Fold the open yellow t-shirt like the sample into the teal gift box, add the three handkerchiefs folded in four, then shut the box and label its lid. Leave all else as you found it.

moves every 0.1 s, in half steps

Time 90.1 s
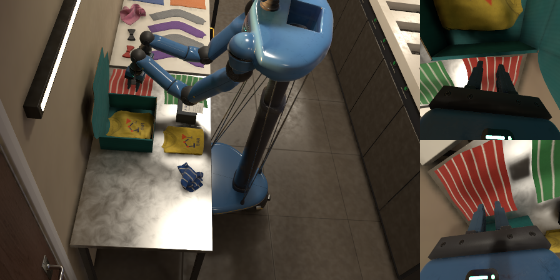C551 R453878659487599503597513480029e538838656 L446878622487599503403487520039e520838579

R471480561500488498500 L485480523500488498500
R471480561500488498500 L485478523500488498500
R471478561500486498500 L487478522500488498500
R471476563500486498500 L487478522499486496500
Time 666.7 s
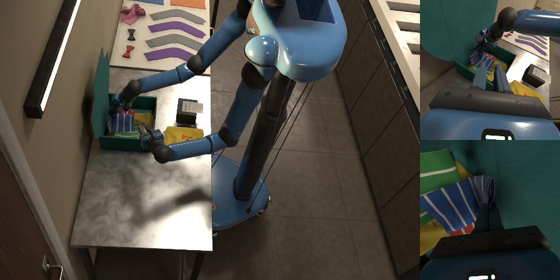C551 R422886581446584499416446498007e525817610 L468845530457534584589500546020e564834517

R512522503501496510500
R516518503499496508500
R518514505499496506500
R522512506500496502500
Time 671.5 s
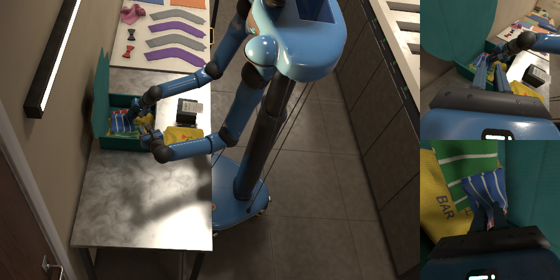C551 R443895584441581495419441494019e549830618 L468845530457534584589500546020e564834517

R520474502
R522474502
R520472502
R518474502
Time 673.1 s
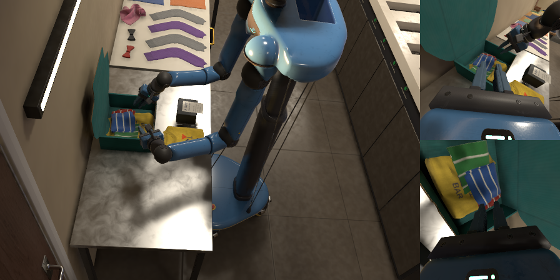C551 R454873587444583500417444500019e559833622 L468845530457534584589500546020e564834517

hold
R500494502502496500516 L498496498496502506515
R499488506504488500500 L496494498491506509500
R501482512506482501500 L492490495487512515500
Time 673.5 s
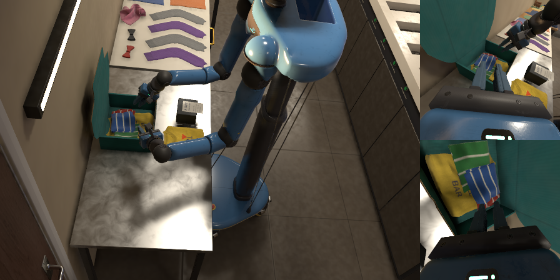C551 R454871588444583498417444494025e559833622 L467844529458536583590506543028e563834516

R501480516508478501500 L490488495484514519500
R501478516508474501500 L490488495482514521500
R501478516508474501500 L490488495480516520500
R500478518508476501500 L491488493482516521500
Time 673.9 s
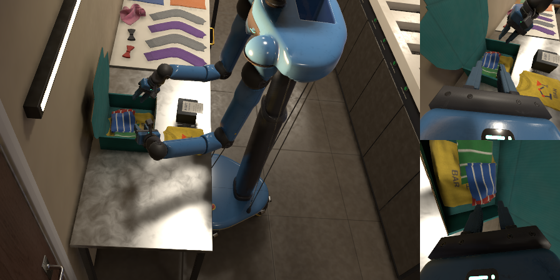C551 R454866592444583493421444475035e560833624 L465842528462541583592526530035e558833514

R500476518508476501500 L489488493482516521500
R500476518508474501500 L489488493482516521500
R498476518508474501500 L489488493482516521500
R500478518508476501500 L489488493482514521500
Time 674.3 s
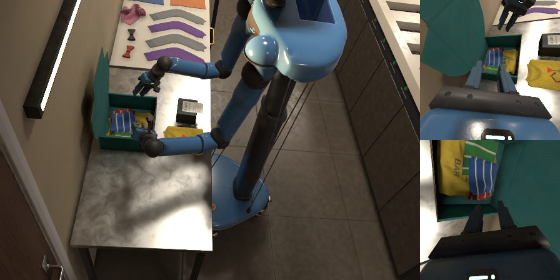C551 R454861596446583487428446457035e560833626 L462839526465546581589543514035e553831512

R500476518508476501500 L488488495482514521500
R500476520510474501500 L486488495482516523500
R500476520508474501500 L487488493482516521500
R500478520508476501500 L487488493482516521500
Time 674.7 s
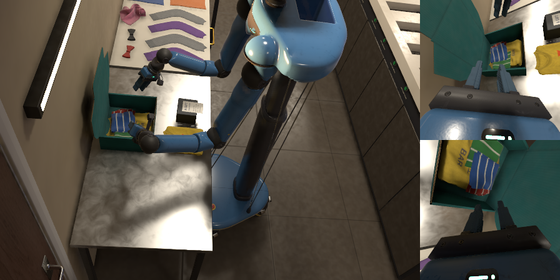C551 R454856600448584482438449440035e559833627 L459837525466552579581558497035e549830511

R498476522508476501500 L487488493484518521500
R498476522508474503500 L487488493484520519500
R496474522508474503500 L486488495484520519500
R494474524508476503500 L486488495484520519500
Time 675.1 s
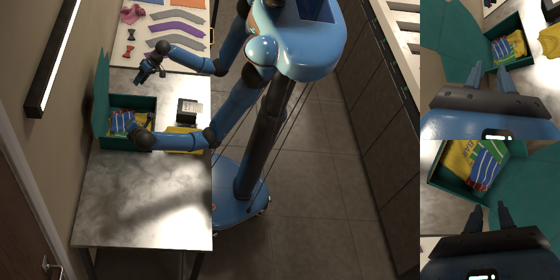C551 R454850605450584477452452427035e556832628 L456834523470556577570568478035e544828509

R492474525508476503500 L486488495486520519500
R492474525508476503500 L484486495486520519500
R490474525506476504500 L485488493484520519500
R490474525506474504500 L483488493484520519500
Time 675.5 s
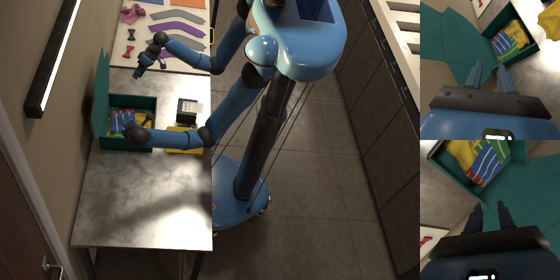C551 R452845611453584472468455417035e552831629 L453832522473561575555574460035e538825507

R490474525508474503500 L482488495486520519500
R488476525508476503500 L484488495486520519500
R488476525508476503500 L485488493484520521500
R488476525508474503500 L483488493484520521500
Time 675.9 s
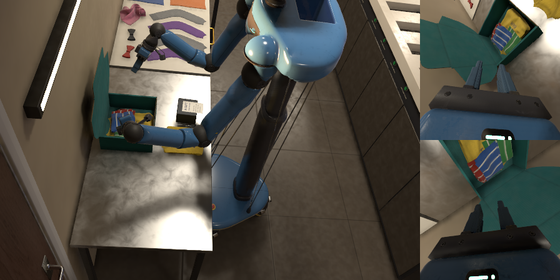C551 R449839616456584469487459410035e545829631 L449829520475565571536575444035e533822506

R488478525508474503500 L482488495486520519500
R488480523506476504500 L482490495487520517500
R486480523506476504500 L482490495487522517500
R486478525508476505500 L482488495487522517500
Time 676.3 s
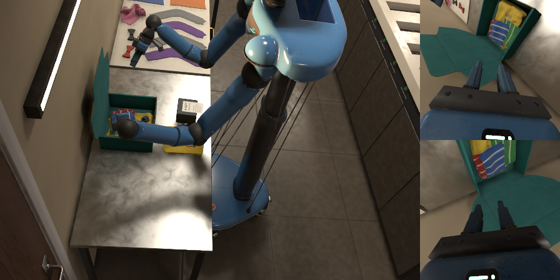C551 R446835621460585465506464407035e538826634 L445827519477569569515572432035e527819505

R484478525506476504500 L482488495489522517500
R484478525506474504500 L482488495489524517500
R482478525505474506500 L480488494489524517500
R482480525505476506500 L480488494489524517500
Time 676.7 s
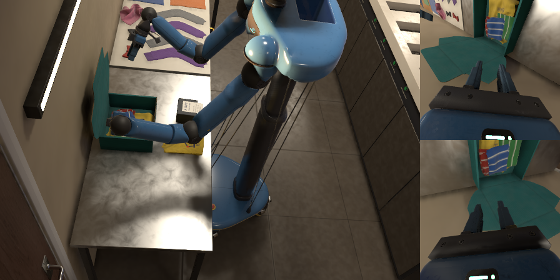C551 R442830627464585461525468409035e531823638 L441824518480572566493566425035e522815504

R480480522506476504500 L480488494489524517500
R480480522506474504500 L480490494489524517500
R480480522505474506500 L480492494489524517500
R480484522505476506500 L480490494489524517500
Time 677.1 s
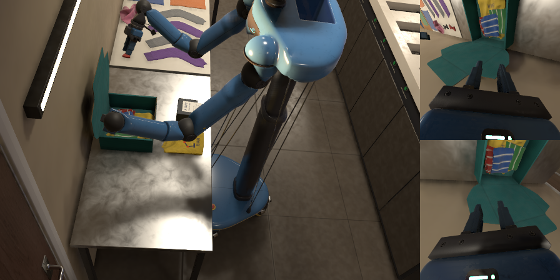C551 R437826632468585458544474414035e524818641 L436823517483576563470557423035e516810503

R480486520506476504500 L482492495487522517500
R480488518506476504500 L482494496487522517500
R481490514505476506500 L482496498489524517500
R481494512505476506500 L482498498491524517500
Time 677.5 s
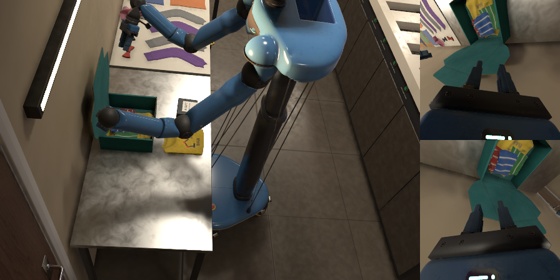C551 R433824636473585456560479423035e518812645 L432822516484579559450545426035e512806503

R481496512505474506500 L482500498491524515500
R481498512503474506500 L482500498491526515500
R481498510503476506500 L484500501491526515500
R481496510503476508500 L484500501491526515500
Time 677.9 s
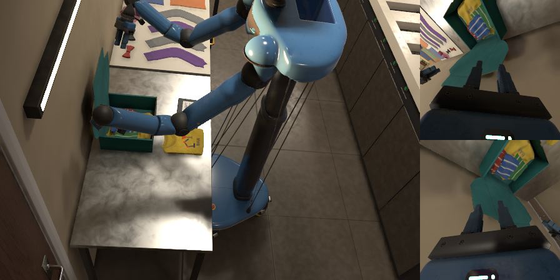C551 R428824638478586453575485436035e512807647 L428822516486581556432533435035e509803503

R481496510503476508500 L484500501491526515500
R479498510503476506500 L484500501493526515500
R479498508503474506500 L486500503493526515500
R481498508503474506500 L484500503491526515500
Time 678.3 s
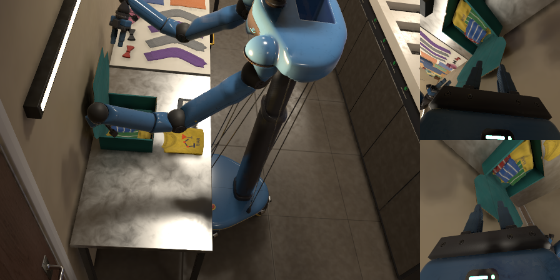C551 R424823640483586451587490452035e507801649 L424822516488583554416521449035e505799504

R481498508503476508500 L484502503491526515500
R481498506503476508500 L486502503493526515500
R482498504505476506500 L484502505493526515500
R482498504505476506500 L484502505491526515500
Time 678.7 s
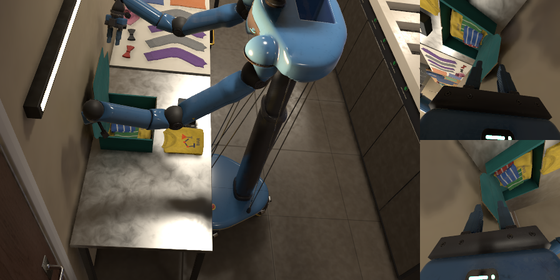C551 R420823641488586451595496469035e502794650 L421823517489585551406508467035e502795505

R482500500503476508500 L484504505491526513500
R482512495501482506500 L483516511493518509500
R483526487502490502500 L484528519498510506500
R488534481 L486534521
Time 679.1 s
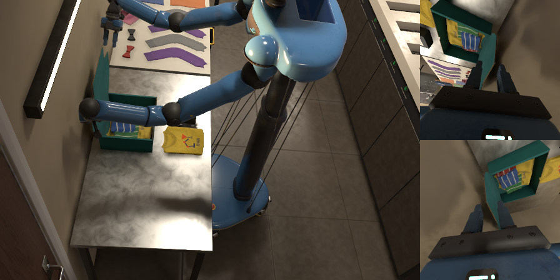C551 R416827639491587451598499480035e498787650 L417827520489586549402501478035e500793507

R492532481 L488532519500502502500
R497520488 L495520512
R498506496
hold
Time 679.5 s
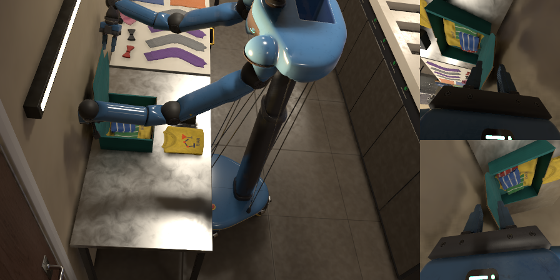C551 R415831637491587451598499480035e498787648 L416831522489586549402500479035e500792508

R502498500
hold
L500500500
R500504496 L500506504
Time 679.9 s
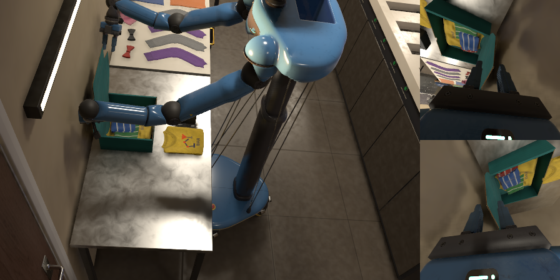C551 R415831637490587451598500480035e498787648 L416831522489586549402500479035e500793508

R501510492 L499510506
R499516490 L501516510
R499520488 L501520512
R505520488 L505522512
